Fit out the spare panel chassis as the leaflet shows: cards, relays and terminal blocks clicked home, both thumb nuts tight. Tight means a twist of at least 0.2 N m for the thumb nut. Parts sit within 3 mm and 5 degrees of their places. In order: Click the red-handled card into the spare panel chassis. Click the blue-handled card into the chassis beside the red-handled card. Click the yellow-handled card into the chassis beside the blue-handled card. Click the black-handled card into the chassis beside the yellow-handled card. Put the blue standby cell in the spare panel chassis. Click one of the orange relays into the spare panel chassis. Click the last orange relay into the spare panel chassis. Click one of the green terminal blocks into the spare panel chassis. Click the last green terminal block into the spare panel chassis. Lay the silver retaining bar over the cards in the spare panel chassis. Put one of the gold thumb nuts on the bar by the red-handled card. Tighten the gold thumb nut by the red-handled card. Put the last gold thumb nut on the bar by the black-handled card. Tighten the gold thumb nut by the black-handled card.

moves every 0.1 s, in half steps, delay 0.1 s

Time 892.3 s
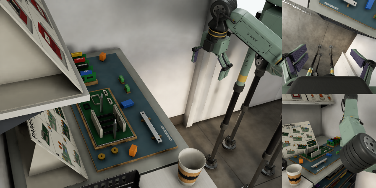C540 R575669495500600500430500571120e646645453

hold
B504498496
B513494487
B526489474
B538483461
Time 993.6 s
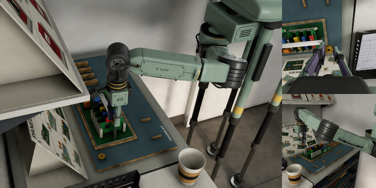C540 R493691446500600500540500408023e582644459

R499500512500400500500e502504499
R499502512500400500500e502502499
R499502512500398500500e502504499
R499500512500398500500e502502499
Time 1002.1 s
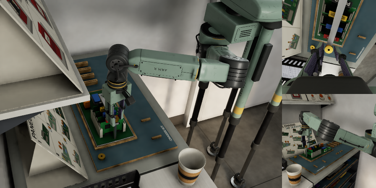C540 R493698455500600500570500572031e583644459

R500502500502424501500e500498500
hold
R500498500500496500500
hold
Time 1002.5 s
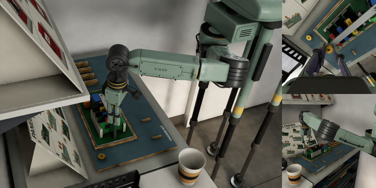C540 R493698455500600500532500595023e583643459

hold
hold
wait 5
R500498500500550500500
R500498500500600500500
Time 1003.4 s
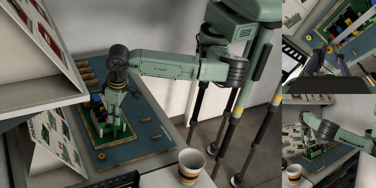C540 R493698455500600500534500594023e583643459

R500498500500622500500
R500498500500622500500
R500498500500622500500e495534488
R500498500500622500500
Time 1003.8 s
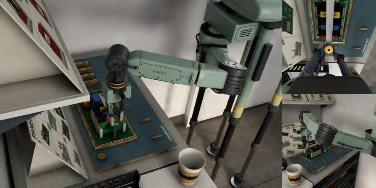C540 R493698455500600500597500523023e582651456

R500498500500624500500
R502498501502626501500
R502498501502624501500e501508498
R502498501500622500500e499494502
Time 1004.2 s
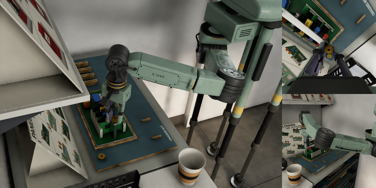C540 R493698455500600500585500447023e581655455

R502498501500622500500
R502498501500624500500e500500500
R502498501500622500500e499492502
R502498499500620500500
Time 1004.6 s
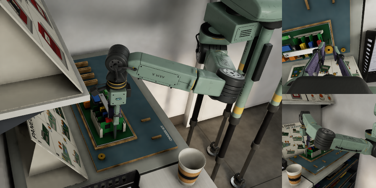C540 R493698455500600500511500401023e581655455

R502498499500622500500e498502499
R502498499500624500500e499492502
R502498499498622499500
R502498499498622499500e498502499
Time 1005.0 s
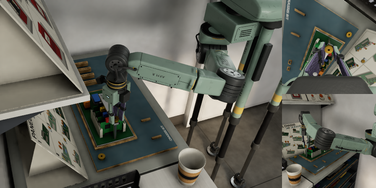C540 R493698455500600501429500429023e582655455

R501498498498622499500e499492502
R501498498500622500500
R501498498500620500500
R501498498500622500500e501492502
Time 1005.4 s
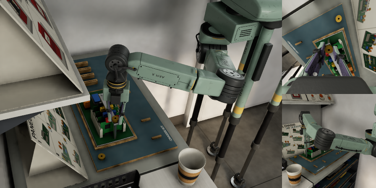C540 R493698455500600501401500510023e581655455

R501498498498624499500
R501498498498622501500e498502499
R501498498499624502500
R501498498500614500514
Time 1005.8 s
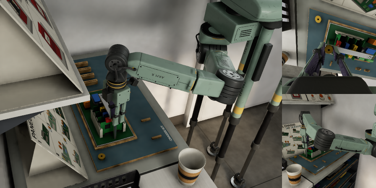C540 R493698455500600500446500584023e581656455

R501498498500572500508
R500498500500528500500
hold
R500502500500492500500
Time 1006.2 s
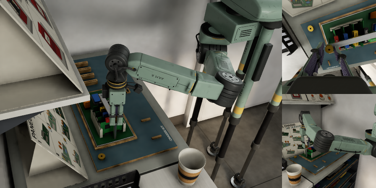C540 R493698455500600500487500599031e580659454

R500502500500448500500
R500500500500404500500
R500498500500382500500
R500498500500376500500
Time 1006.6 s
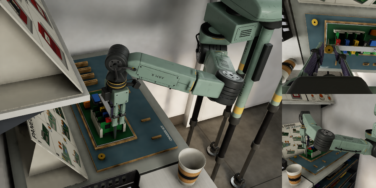C540 R493698455500600500445500583031e581657454

R498500499500376500500
R500500500500378500500
R500500500500378500500
R500500500500378500500
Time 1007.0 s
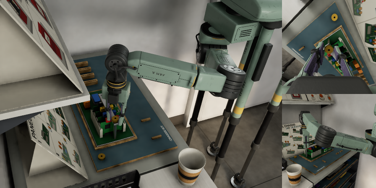C540 R493698455501600500400501509031e582652456

R498500499500376500500e505464512
R500498500500376500500
R501498498500378500500e503492503
R501500498500376500500
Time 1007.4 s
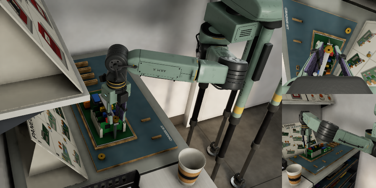C540 R493698455500600500431500428031e582645458

R501502498500376500500e502500501
R502498501498378499500e502500501
R502500501500376500500e502498501
R500500500500376500500e501504498
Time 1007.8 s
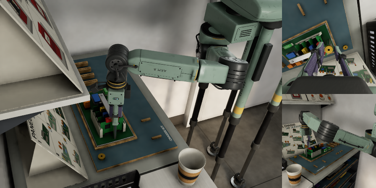C540 R493698455500600500513500401031e583645458

R500498500500376500500
R500500500500376500500e499506498
R502500501500376500500e501502498
R500502500500376500500e499506498
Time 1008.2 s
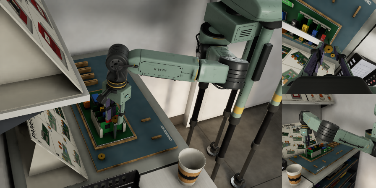C540 R493698455500600500586500449031e583645458

R500498500500376500500e498500499
R499498502500378500500
R499500502500376500500e500500500
R500500500500378500500
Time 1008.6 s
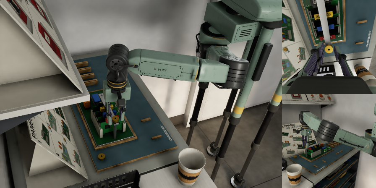C540 R493698455500600500589500545031e583644458

R500502500500376500500e500488506
R500498500500386500469
R499498502500426500500
R501500498500470500500
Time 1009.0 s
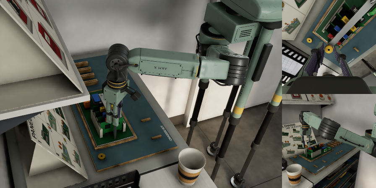C540 R493698455500600500534500594025e583641460

hold
R500500500
hold
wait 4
R500502500
